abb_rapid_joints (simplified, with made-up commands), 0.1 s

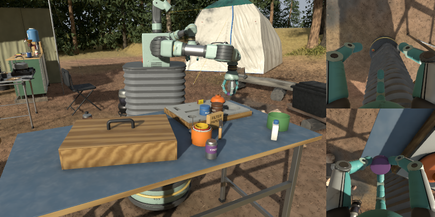R joints 87 28 -98 96 -124 97 18, 507 -114 70, 0 0 -100, -93 -37 0, 38, tips 0 -28 146, 23 13 146, -23 13 146. L joints 116 83 -95 132 -120 130 -12, 304 386 240, 0 0 -100, 96 -28 0, 85, tips 0 51 147, 44 -26 146, -44 -25 147. Torso joints 352. Base. Camera 58 -1594 462, 0 95 -32, 100 0 -2
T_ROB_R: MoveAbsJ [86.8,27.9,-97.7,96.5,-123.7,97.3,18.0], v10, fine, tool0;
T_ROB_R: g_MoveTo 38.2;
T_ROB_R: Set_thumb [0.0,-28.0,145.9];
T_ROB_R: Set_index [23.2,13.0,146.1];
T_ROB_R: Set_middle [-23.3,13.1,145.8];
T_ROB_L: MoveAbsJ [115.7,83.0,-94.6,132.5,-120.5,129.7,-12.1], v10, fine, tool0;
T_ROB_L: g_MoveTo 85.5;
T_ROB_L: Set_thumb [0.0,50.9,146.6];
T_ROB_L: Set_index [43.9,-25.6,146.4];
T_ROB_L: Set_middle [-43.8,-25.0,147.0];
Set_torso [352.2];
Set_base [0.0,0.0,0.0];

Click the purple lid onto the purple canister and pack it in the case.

T_ROB_R: MoveAbsJ [92.9,31.4,-96.6,100.9,-120.3,101.8,16.1], v300, fine, tool0;
T_ROB_R: g_MoveTo 23.5;
T_ROB_R: Set_thumb [0.0,-9.9,138.3];
T_ROB_R: Set_index [0.6,0.4,134.5];
T_ROB_R: Set_middle [-1.0,0.4,134.4];
T_ROB_L: MoveAbsJ [115.7,83.0,-94.6,132.5,-120.5,129.7,-12.0], v10, fine, tool0;
T_ROB_L: g_MoveTo 86.1;
T_ROB_L: Set_thumb [0.0,51.4,146.6];
T_ROB_L: Set_index [44.2,-25.9,146.4];
T_ROB_L: Set_middle [-44.2,-25.1,147.0];
